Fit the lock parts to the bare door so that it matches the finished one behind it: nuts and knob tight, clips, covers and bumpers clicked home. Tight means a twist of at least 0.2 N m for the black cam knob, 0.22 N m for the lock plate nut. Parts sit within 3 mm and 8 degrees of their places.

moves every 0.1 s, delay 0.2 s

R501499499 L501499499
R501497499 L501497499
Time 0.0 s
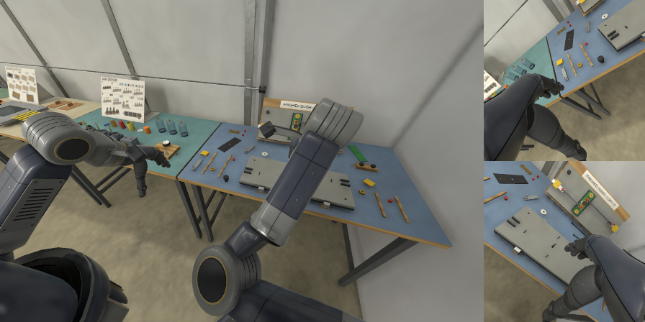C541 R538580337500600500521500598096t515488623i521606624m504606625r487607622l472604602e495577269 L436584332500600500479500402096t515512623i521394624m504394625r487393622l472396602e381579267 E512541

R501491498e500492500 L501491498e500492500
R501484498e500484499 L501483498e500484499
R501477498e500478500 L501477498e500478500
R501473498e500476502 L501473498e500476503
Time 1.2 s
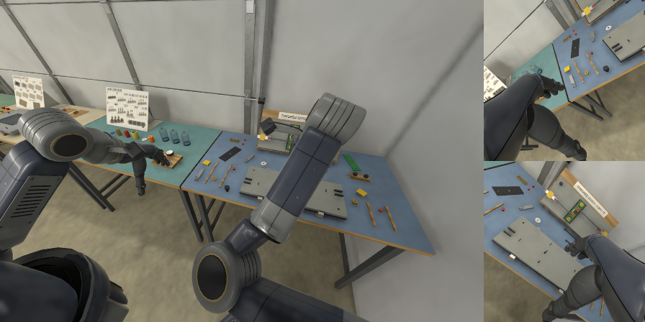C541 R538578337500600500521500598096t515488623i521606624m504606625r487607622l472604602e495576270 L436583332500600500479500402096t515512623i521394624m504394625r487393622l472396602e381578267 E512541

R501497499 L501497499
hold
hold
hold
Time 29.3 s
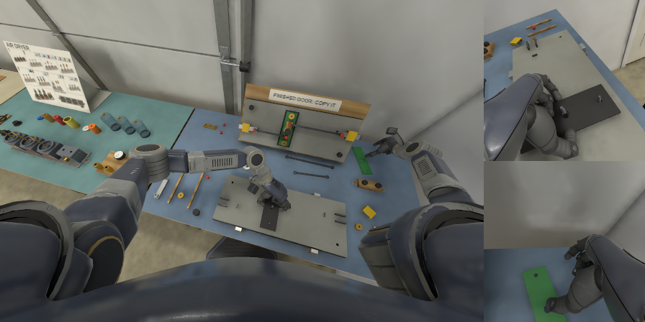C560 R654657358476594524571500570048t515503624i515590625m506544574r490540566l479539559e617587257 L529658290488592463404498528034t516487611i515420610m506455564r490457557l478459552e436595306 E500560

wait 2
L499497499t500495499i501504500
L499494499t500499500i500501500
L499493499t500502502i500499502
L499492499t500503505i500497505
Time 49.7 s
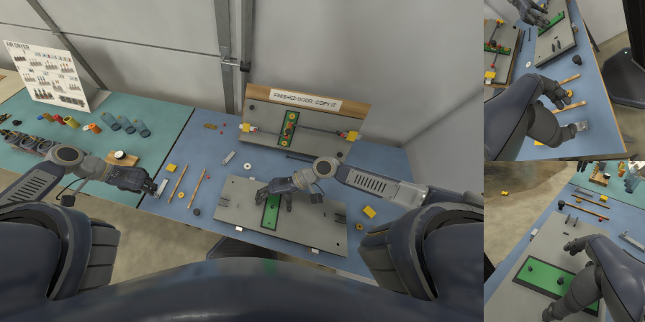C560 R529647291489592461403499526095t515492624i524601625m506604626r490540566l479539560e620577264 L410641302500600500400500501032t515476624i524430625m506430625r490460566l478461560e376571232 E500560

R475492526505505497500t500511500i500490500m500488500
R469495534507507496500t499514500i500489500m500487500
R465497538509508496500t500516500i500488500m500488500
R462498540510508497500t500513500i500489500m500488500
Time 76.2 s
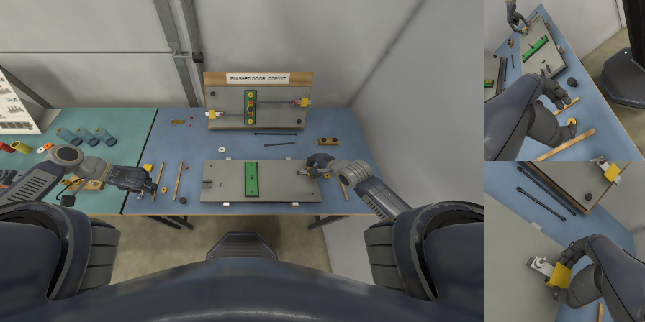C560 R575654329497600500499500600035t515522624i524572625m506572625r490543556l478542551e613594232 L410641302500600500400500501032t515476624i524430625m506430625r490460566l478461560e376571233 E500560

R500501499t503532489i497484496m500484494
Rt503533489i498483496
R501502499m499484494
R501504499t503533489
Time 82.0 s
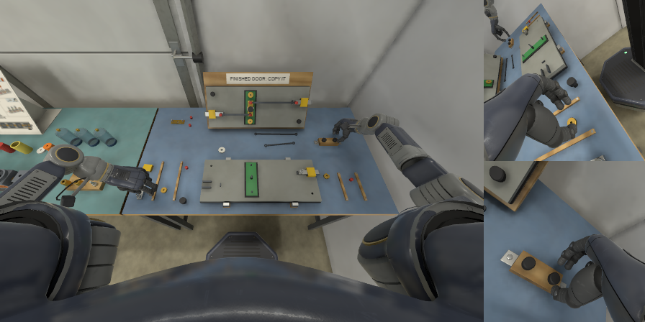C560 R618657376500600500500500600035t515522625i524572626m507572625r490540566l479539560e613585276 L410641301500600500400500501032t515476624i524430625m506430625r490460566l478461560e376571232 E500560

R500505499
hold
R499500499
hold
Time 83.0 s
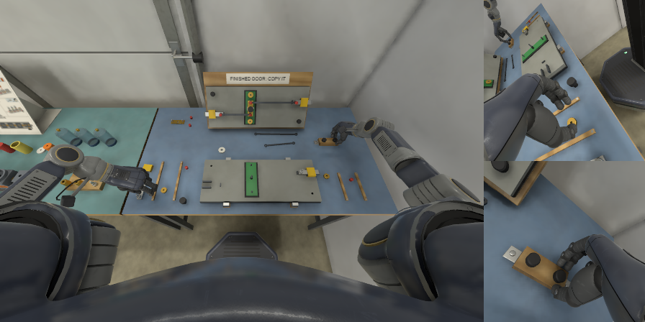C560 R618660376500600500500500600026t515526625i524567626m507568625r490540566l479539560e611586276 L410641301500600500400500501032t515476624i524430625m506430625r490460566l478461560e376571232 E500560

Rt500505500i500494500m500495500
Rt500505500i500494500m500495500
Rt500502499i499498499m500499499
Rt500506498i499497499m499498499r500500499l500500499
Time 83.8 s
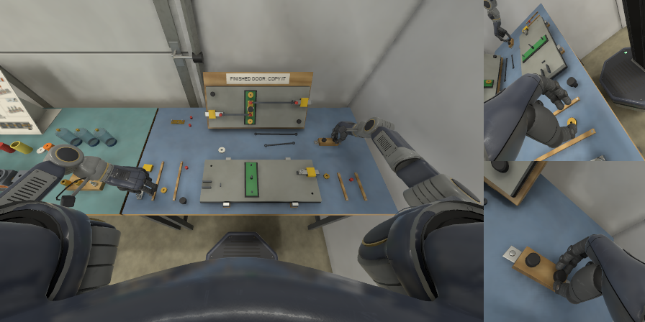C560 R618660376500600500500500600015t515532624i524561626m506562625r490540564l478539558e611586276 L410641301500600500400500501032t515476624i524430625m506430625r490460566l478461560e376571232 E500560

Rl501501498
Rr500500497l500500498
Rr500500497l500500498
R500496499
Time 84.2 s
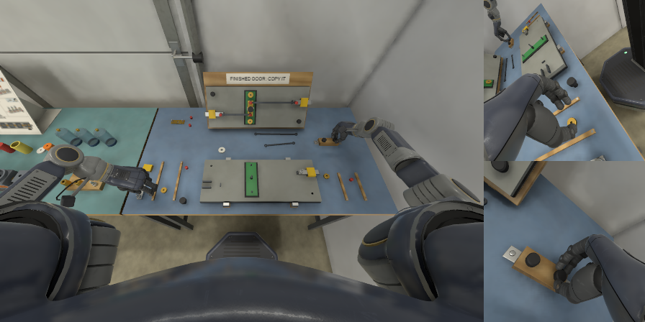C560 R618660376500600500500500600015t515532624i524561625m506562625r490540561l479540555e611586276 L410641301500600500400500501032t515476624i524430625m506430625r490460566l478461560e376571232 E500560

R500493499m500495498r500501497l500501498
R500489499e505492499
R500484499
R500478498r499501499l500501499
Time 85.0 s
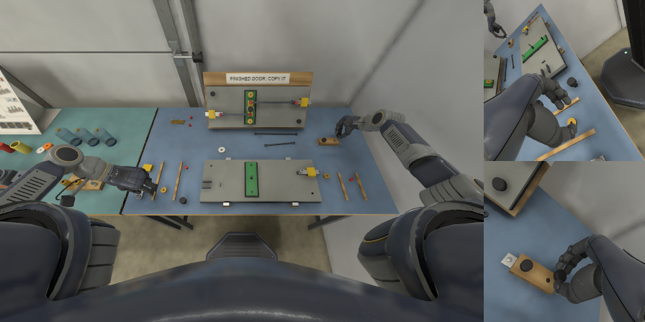C560 R616647374500600500495500600015t515532624i524561625m506562625r490541557l478542552e616580271 L410641301500600500400500501032t515476624i524430625m506430625r490460566l478461560e376571232 E500560

R475489459500470500500
R473495455499467500500
R472498455499466501500
R471500454499466501500e500507479
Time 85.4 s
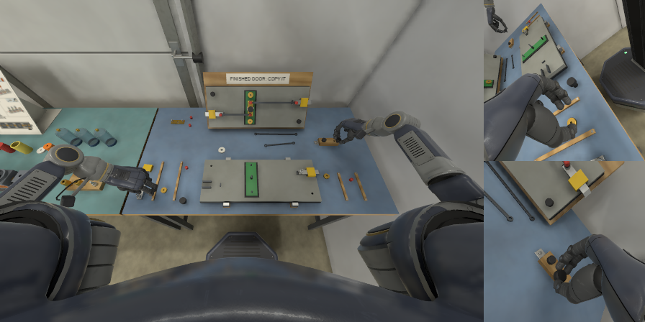C560 R607642358501600500455500589015t515532624i524561625m506562625r490543556l478541551e620582259 L410641301500600500400500501032t515476624i524430625m506430625r490460566l478461560e376571232 E500560

R471500454499466501500e501503482
R471500454499466501500e501502485
R471500454499466501500e500502488
R471501453499466501500e500500490
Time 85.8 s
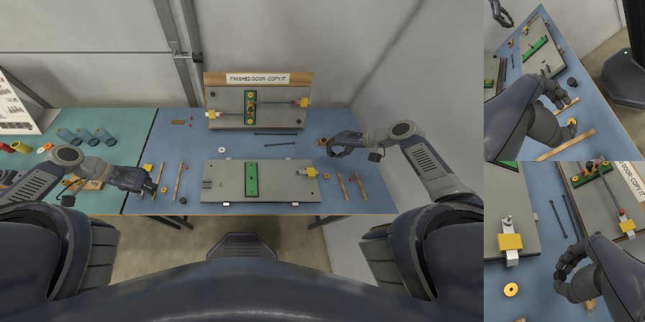C560 R594642338501600501417500556015t515532624i524561625m506562625r490543556l478541551e620584250 L410641302500600500400500501032t515476624i524430625m506430625r490460566l478461560e376571232 E500560

R471501453499466501500e501499492
R472502455499467501500e501499494
R474503457499468500500e500499497
R478506463499473500500e500499499
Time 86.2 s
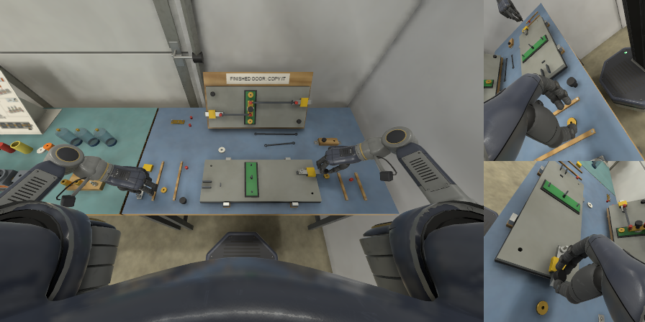C560 R582642318500600500400500509015t515532624i524561625m506562625r490543556l478541551e620584245 L410641302500600500400500501032t515476624i524430625m506430625r490460566l478461560e376571232 E500560

R482510471499479501500
R489515482499487501500
R495517491499493500500
R498511496
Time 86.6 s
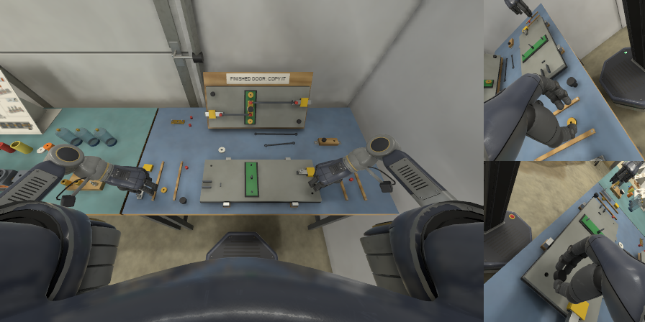C560 R574647306500600500403500477015t515532624i524561625m506562625r490543556l478541551e620585244 L410641302500600500400500501032t515476624i524430625m506430625r490460566l478461560e376572233 E500560

hold
hold
hold
R500503498500500502500
R500505498500500503500
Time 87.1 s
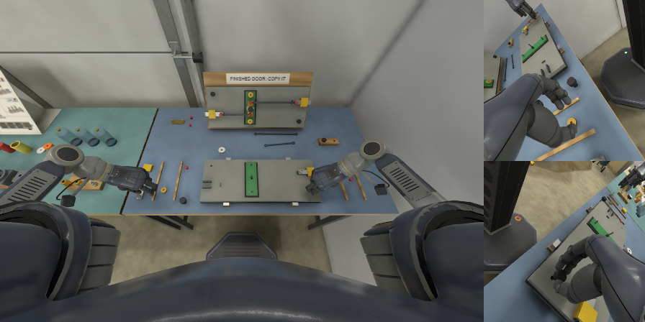C560 R573649305500600499403500475015t515532624i524561625m506562625r490543556l478541551e619586244 L410641302500600500400500501032t515476624i524430625m506430625r490460566l478461560e376571232 E500560

R500505499
R500504499
R500504499
R500504499
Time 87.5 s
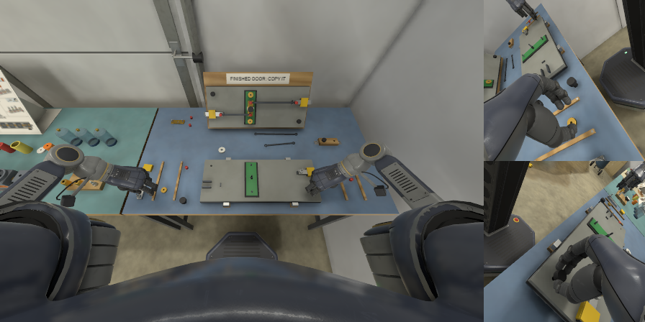C560 R573651305498600499403497475015t515532624i524561625m506562625r490543556l478541551e618587244 L410641302500600500400500501032t515476624i524430625m506430625r490460566l478461560e376571232 E500560

hold
hold
hold
R500503499
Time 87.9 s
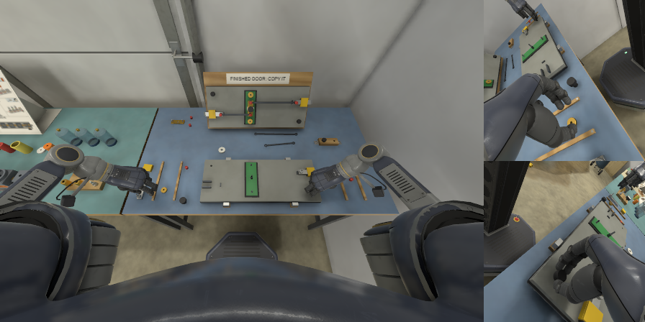C560 R573653305498600499403497475015t515532624i524561625m506562625r490543556l478541551e618588244 L410641302500600500400500501032t515476624i524430625m506430625r490460566l478461560e376571232 E500560

R500506499
hold
hold
hold
R501500499t501516495i498491497m500492497
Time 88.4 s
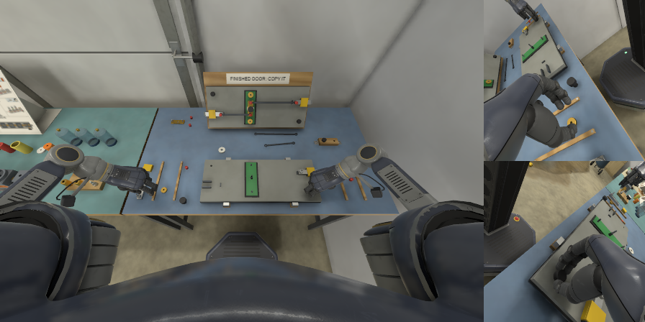C560 R573654305498600499403497475015t515532624i524561625m506562625r490543556l478541551e618589244 L410641302500600500400500501032t515476624i524430625m506430625r490460566l478461560e376571232 E500560

Rt502522492i498488496m500489495
R500500499
R500501499i498488496
R500503499
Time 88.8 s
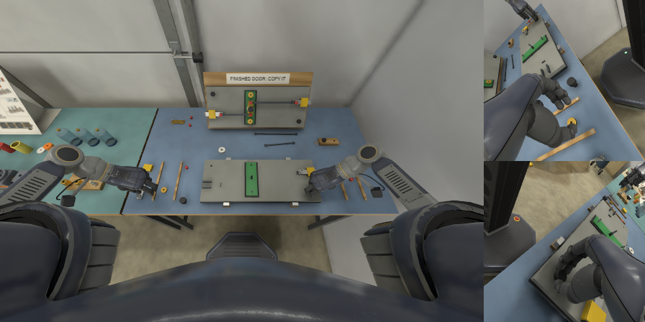C560 R573655305498600499403497475013t514533624i524560625m507562625r490543556l478541551e618589244 L410641302500600500400500501032t515476624i524430625m506430625r490460566l478461560e376571232 E500560

R500505499m499489495
R500507499
R501509499
R501511499
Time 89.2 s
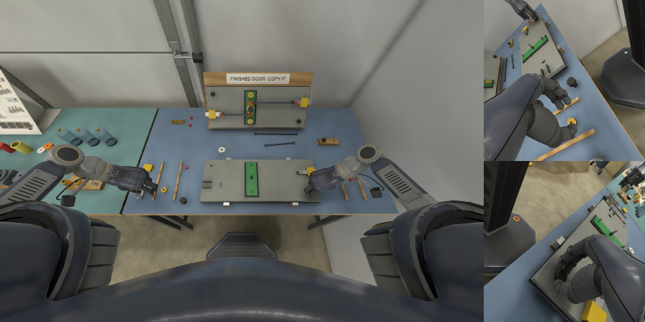C560 R573655305497600499403497475013t514532624i525559625m507561624r490543556l478541551e618589244 L410641302500600500400500501032t515476624i524430625m506430625r490460566l478461560e376572233 E500560

R501511499
R501511499
hold
hold
R501506499
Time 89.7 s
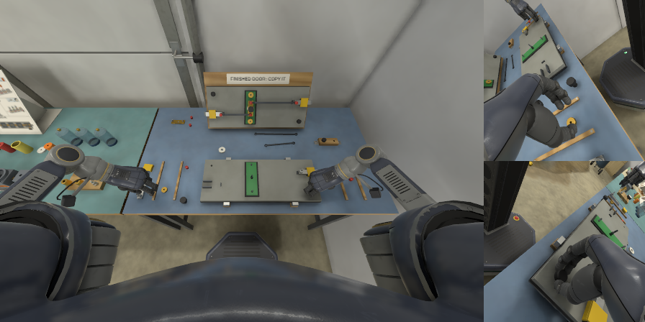C560 R573656306498600500403498475013t514532624i524559625m507561624r490543556l478541551e618590245 L410641302500600500400500501032t515476624i524430625m506430625r490460566l478461560e377572233 E500560

R501502499e501498501
R501500499e502497501
R501499499
R501497499
R501496499
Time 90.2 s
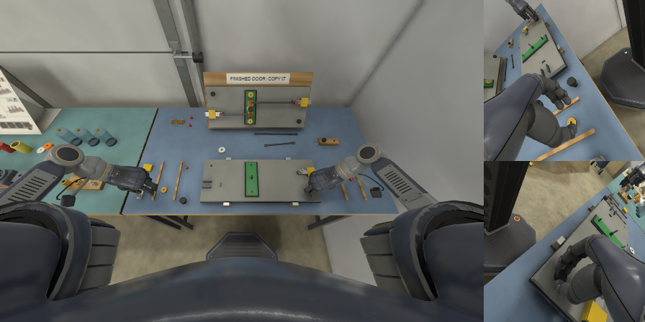C560 R573655305498600499403498475013t514532624i525559625m507562625r490543556l478541551e618588244 L410641302500600500400500501032t515476624i524430625m506430625r490460566l478461560e376571232 E500560

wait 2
R500499499t501511497i498494498m499494498
R500500499t500499500i500499500m500499500
Rt500498500i500502500m500502500
Rt500498500i500503500m501503500
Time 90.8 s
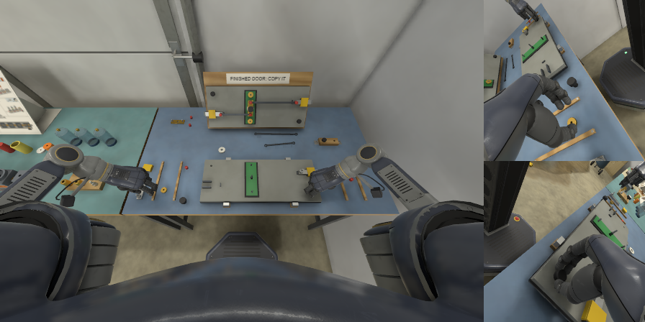C560 R573655305498600499403497475014t514532624i524560625m506562625r490543556l478541551e618588244 L410641301500600500400500501032t515476624i524430625m506430625r490460566l478461560e376571232 E500560

R500498499t500497500i500504500m500504500
R500495499t500494500i500508500m500506500r500499502l500499501
R500489499t501495500i499507500r500497503l501497503
R500485499m500502500r500498506l501498505
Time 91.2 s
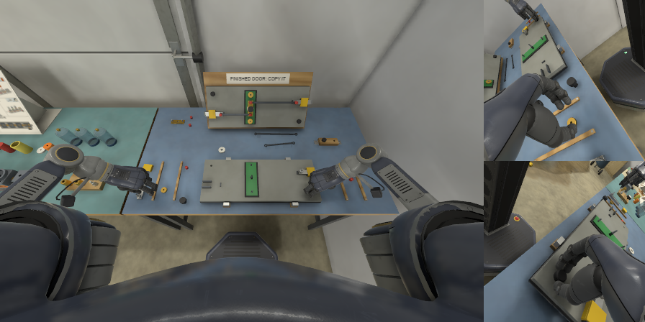C560 R573654305498600499403497475021t514529624i525564626m507566625r490543556l478541551e618588244 L410641302500600500400500501032t515476624i524430625m506430625r490460566l478461560e376571232 E500560

R501490499i499501500r500499504
Rr500500503
R500500499r500500502l500501503
Rr500500502
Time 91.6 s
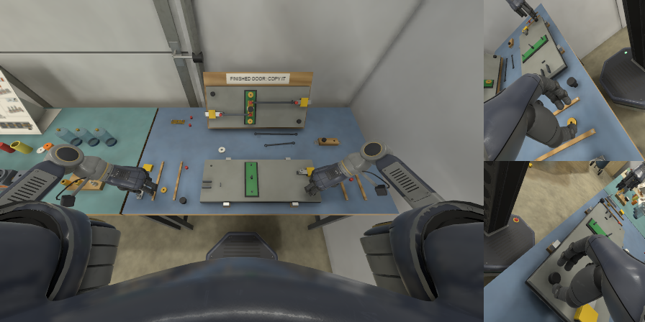C560 R573650305498600499403498475029t515525624i524569626m507569625r490541562l479539556e619587244 L410641302500600500400500501032t515476624i524430625m506430625r490460566l478461560e376571232 E500560

R501499500500501500500t500496500i500504500m500504500r500500502l500500503 L499500499
R505494504500507500500r500500502 L492505500
R510489509500516500500r500500502 L485509502500500499500
R516491514500526500500r500500502e500498485 L480512503
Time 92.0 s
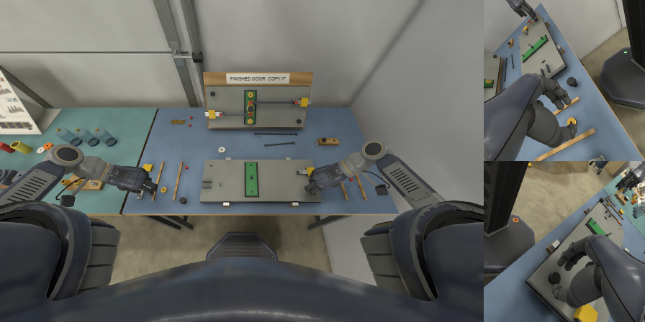C560 R574649306498600499402498479035t515522624i524572626m507572625r490540564l478539559e619587243 L409642302500600500400500501032t515476624i524430625m506430625r490460566l478461560e376572233 E500560

R522495519500534499500e498500482 L478514504500499499500
R526498522500539499500e496503481 L477515504500499498500
R526499524500541499500 L477514504
R526502524500542499500 L479513503500500499500
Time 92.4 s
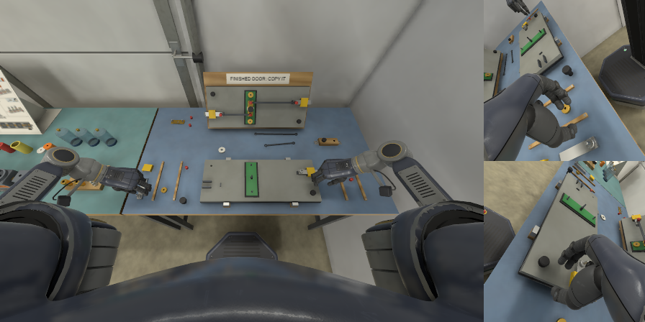C560 R583646314498600499404499527037t515521624i524573626m507573625r490540566l478539559e618587236 L399648304503600500400503500032t515476624i524430625m506430625r490460566l478461560e377575236 E500560

R526505524501541499500 L483511502
R523511522501536499500e494507492 L490506501
R519517517501530499500
R512521509501518499500
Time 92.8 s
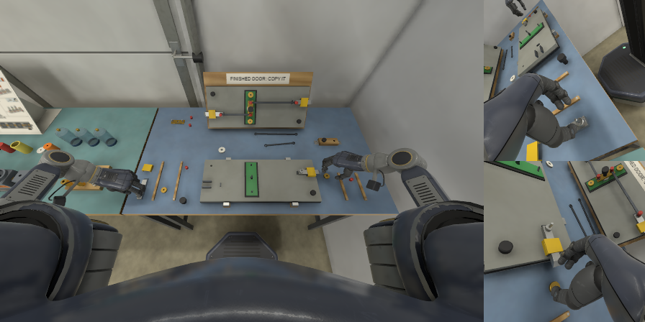C560 R594649325499600500437500577037t515521624i524573626m507573625r490540566l478539559e615590230 L392653305504600499400504500032t515476624i524430625m506430625r490460566l478461560e377577240 E500560

R504521503500507499500
R500514500 L500500499
R499505499
hold
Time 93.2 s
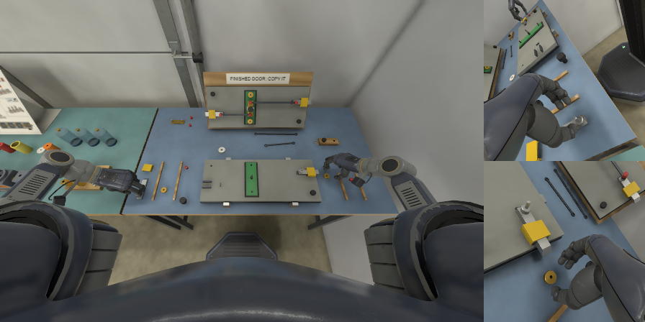C560 R597657328500600500451500587037t515521624i524573626m507573625r490540566l478539559e612594230 L392653305504600499400504500032t515476624i524430625m506430625r490460566l478461560e377577240 E500560

hold
L500506499
L499513500501500499500e501504505
L499515500
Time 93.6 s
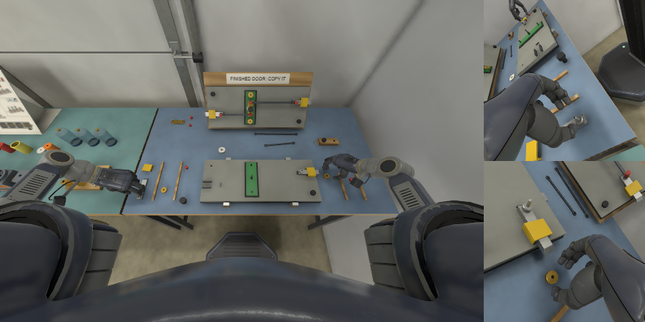C560 R597657328500600500451500587037t515521624i524573626m507573625r490540566l478539559e612594230 L392654305504600500400504500032t515476624i524430625m506430625r490460566l478461560e377578240 E500560

L499515500
L500516499
L501515499
L500510499
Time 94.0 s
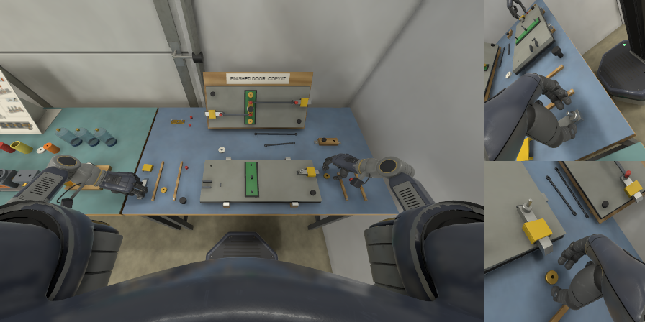C560 R597657328500600500450500587037t515521624i524573626m507573625r490540566l478539559e612594230 L392661306505600500400505500032t515476624i524430625m506430625r490460566l478461560e379581242 E500560

L500505499
L500502499
hold
hold
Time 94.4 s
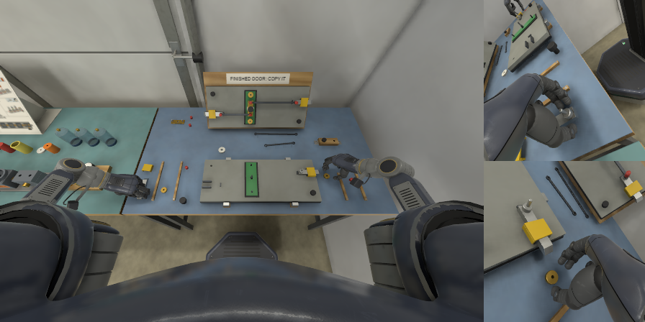C560 R597657328500600500450500587037t515521624i524573626m507573625r490540566l478539559e612594230 L392664306504600500400504500032t515476624i524430625m506430625r490460566l478461560e379583243 E500560

Lt500496500i500504500m500505500
hold
Li500504500m500505500
Lt500496500i500504500m500505500
Lt500496500i500504500m500505500
Lt500496500i500504500m500505500
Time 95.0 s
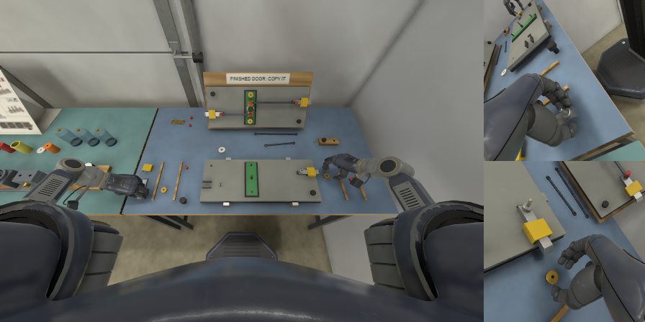C560 R597657328500600500450500587037t515521624i524573626m507573625r490540566l478539559e612594231 L391664306504600500400504500025t515474624i524434625m506435625r490460566l478461560e379583243 E500560

Lt500495500i500504500m500505500
Lt500495500i500504500m500501500
Lt500499500i500504500
Li500504500m500499499
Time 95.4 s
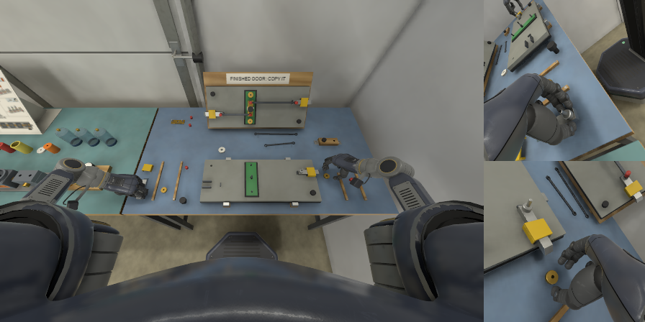C560 R597657328500600500450500587037t515521624i524573626m507573625r490540566l478539559e612594231 L391664306504600500400504500019t515473625i524439625m506440626r490460566l478461560e379583243 E500560

Lt500494499i499501500m500503499
Lt501487497i499503499m500506498r500499498l501500498
Lt502481495i498506498m499509497r500500497
Lt502480494i499507497l501499497
Li499508497m499509496r500500497
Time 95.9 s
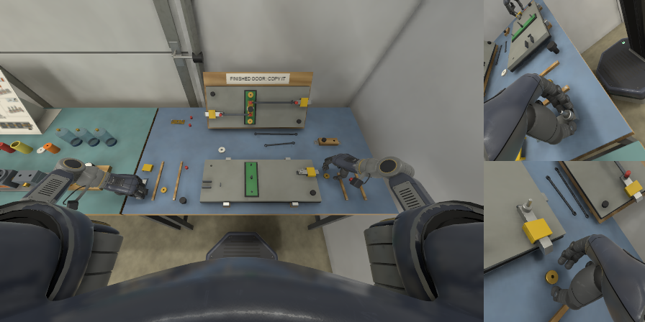C560 R597657328500600500450500587037t515521624i524573626m507573625r490540566l478539559e612594231 L391664306504600500400504500016t515471625i524440625m507440625r490460565l479461559e379583243 E500560

Lr500500497l501500497
Lr500500497l500500498
Lr500500497l500500498
Lr500500497l500500498
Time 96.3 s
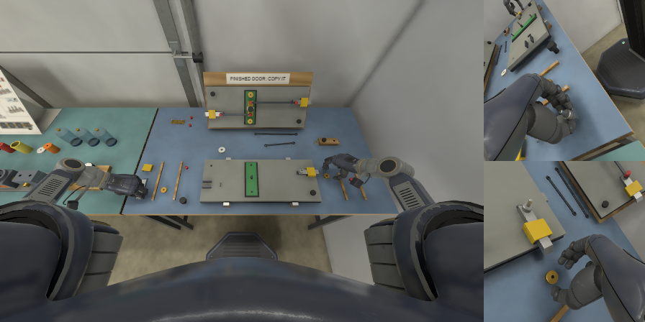C560 R597657328500600500450500587037t515521624i524573626m507573625r490540566l478539559e612594230 L391664306504600500400504500015t515471624i524441625m506441625r490460562l479460556e379583243 E500560

L501499499
L501496499r500499497l500499498
L501491499
L500486499
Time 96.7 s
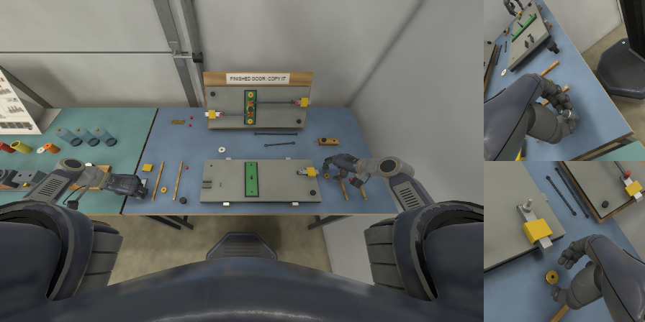C560 R597657328500600500450500587037t515521624i524573626m507573625r490540566l478539559e612594230 L392664306504600500400504500015t515471624i524441625m506441625r490460559l479460553e379583242 E500560

L500481499t501481494r500499499l500499499e496489496
L501475499500499500500e495486494
L508473501500495500500e496487490
L519474504500490500500r499499499
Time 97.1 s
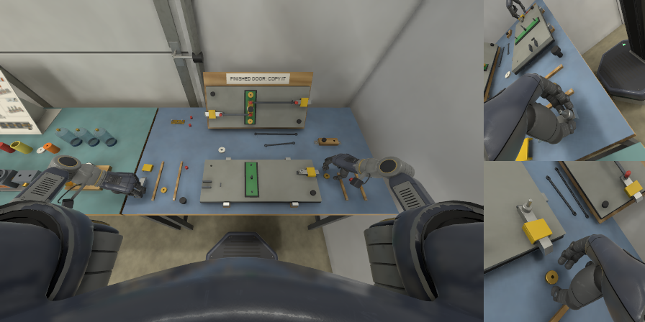C560 R597657328500600500450500587037t515521624i524573626m507573625r490540566l478539559e612594230 L392657306504600500400504500015t515470624i524441625m506440625r490459557l478459552e378578240 E500560

L532478509500482501500
L545485516500474501500e503501482
L553492522500470500500e503503489
L556496525500468500500e502504498
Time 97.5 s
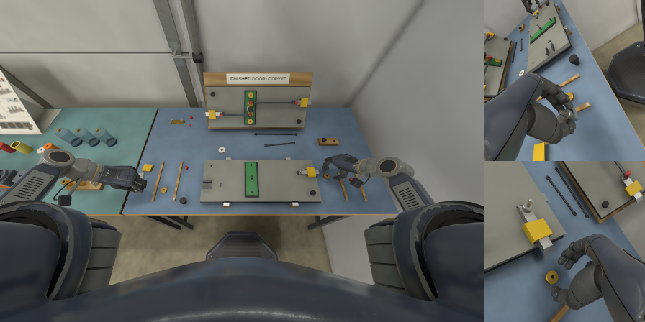C560 R597657328500600500450500587037t515521624i524573626m507573625r490540566l478539559e613594230 L402647309503600501402503479015t515470624i524441625m506440625r490458556l478458551e378576233 E500560

L552498522500470500500e497495506
L543499514501476500500e492483514
L535500507501481500500e492482516
L533500503501482500500e497495514
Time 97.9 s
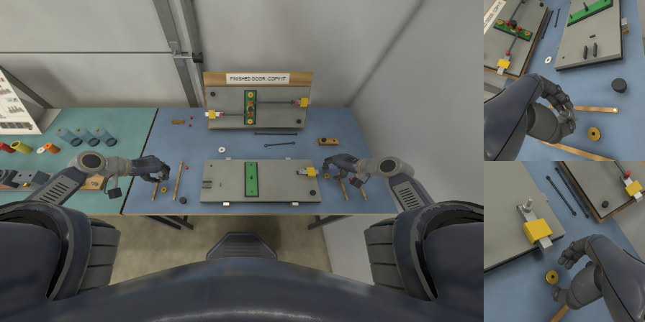C560 R597657328500600500450500587037t515521624i524573626m507573625r490540566l478539559e612594231 L425646319502600501421502438015t515470624i524441625m506440625r490458556l478458551e376573236 E500560

L534500499501482500500e504515506
L535499496501482500500e514538494
L534499495501482500500
L536500494501480500500
